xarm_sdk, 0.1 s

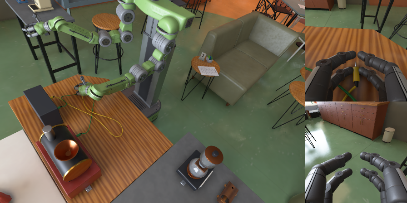R 661 -499 192, 65 -66 -38, -72 -70 0, 15, tips 18 -15 147, 18 15 146, -18 16 146, -18 -16 146. L 582 -8 27, 3 -82 -57, -100 -4 1, 1, tips 18 10 145, 18 -8 145, -18 -12 145, -18 13 146. Base. Camera 892 786 942, -53 -36 -77, -72 67 19
right.set_servo_cartesian([661.0, -498.6, 192.0, 179.8, -67.9, -45.5])
right.set_gripper_position(100)
right.move_thumb(18.4, -15.5, 146.7)
right.move_index(18.4, 15.4, 146.5)
right.move_middle(-18.4, 15.7, 146.2)
right.move_ring(-18.4, -15.9, 146.1)
left.set_servo_cartesian([581.7, -7.9, 27.1, 179.5, -54.9, -87.3])
left.set_gripper_position(9)
left.move_thumb(18.4, 9.6, 144.6)
left.move_index(18.4, -7.8, 144.8)
left.move_middle(-18.4, -12.1, 145.4)
left.move_ring(-18.4, 13.2, 145.7)
base.move(0.0, 0.0, 0.0)

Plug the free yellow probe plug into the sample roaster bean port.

right.set_servo_cartesian([661.0, -498.8, 191.9, 179.7, -68.0, -45.5])
right.move_index(18.4, 16.0, 147.0)
right.move_middle(-18.4, 16.5, 146.4)
right.move_ring(-18.4, -15.8, 146.1)
left.set_servo_cartesian([581.7, -8.3, 26.0, 179.4, -55.0, -87.4])
left.set_gripper_position(150)
left.move_thumb(18.4, 19.0, 146.4)
left.move_index(18.4, -19.3, 147.5)
left.move_middle(-18.4, -20.1, 146.5)
left.move_ring(-18.4, 18.9, 146.9)
base.move(0.2, -0.1, 0.0)
